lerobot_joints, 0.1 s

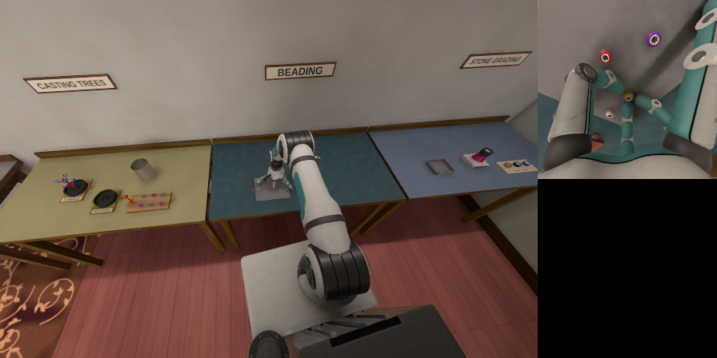R joints 4 78 68 0 34 21, 671 -41 797, 0 0 -100, 90 -43 0, 24, tips 0 -20 132, 113 -36 129, 12 16 132, -12 16 132, -111 -36 131. Torso joints 863. Camera 14 169 1799, 56 -14 -81, -24 -97 0
{"j1.pos": 4.0, "j2.pos": 78.3, "j3.pos": 67.8, "j4.pos": 0.1, "j5.pos": 34.0, "j6.pos": 21.4, "grip.pos": 15, "thumb_x.pos": 0.0, "thumb_y.pos": -20.5, "thumb_z.pos": 132.2, "index_x.pos": 112.6, "index_y.pos": -36.4, "index_z.pos": 129.4, "middle_x.pos": 11.5, "middle_y.pos": 16.4, "middle_z.pos": 132.0, "ring_x.pos": -11.6, "ring_y.pos": 16.0, "ring_z.pos": 132.1, "little_x.pos": -111.3, "little_y.pos": -36.2, "little_z.pos": 130.7, "t1.pos": 863.0}

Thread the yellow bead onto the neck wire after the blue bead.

{"j1.pos": 3.9, "j2.pos": 78.4, "j3.pos": 67.7, "j4.pos": 0.1, "j5.pos": 33.9, "j6.pos": 21.4, "grip.pos": 13, "thumb_x.pos": 0.0, "thumb_y.pos": -17.9, "thumb_z.pos": 133.1, "index_x.pos": 112.3, "index_y.pos": -36.2, "index_z.pos": 129.7, "middle_x.pos": 10.4, "middle_y.pos": 13.9, "middle_z.pos": 133.0, "ring_x.pos": -9.8, "ring_y.pos": 14.1, "ring_z.pos": 133.1, "little_x.pos": -112.9, "little_y.pos": -36.7, "little_z.pos": 129.0, "t1.pos": 862.9}
